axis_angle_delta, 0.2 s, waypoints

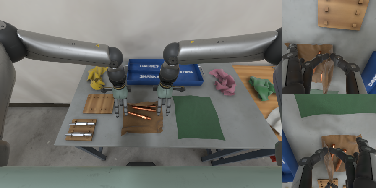R 487 -117 97, 1 -1 -100, -100 1 -1, 0, tips 0 -11 143, 23 78 145, 0 5 144, -23 77 145. L 496 103 74, -1 0 -100, 100 0 -1, 0, tips 0 12 144, 23 -88 140, 0 -5 144, -23 -78 145. Base. Head 0 54. Camera 129 0 668, 58 0 -82, 0 -100 0

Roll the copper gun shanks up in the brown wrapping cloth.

right position: -0.5 0.4 -0.4; rotation: -0.17 -0.74 -0.65 4.4; thumb: 0.0 1.1 -0.5; index: 0.0 0.0 0.0; middle: 0.0 -1.6 -0.8; ring: 0.0 0.0 0.0
left position: 0.0 0.0 0.0; thumb: 0.0 -1.2 -0.5; index: 0.0 -0.1 0.0; middle: 0.0 1.5 -0.7
base: 0.0 0.0 0.0
head: -0.1 0.0
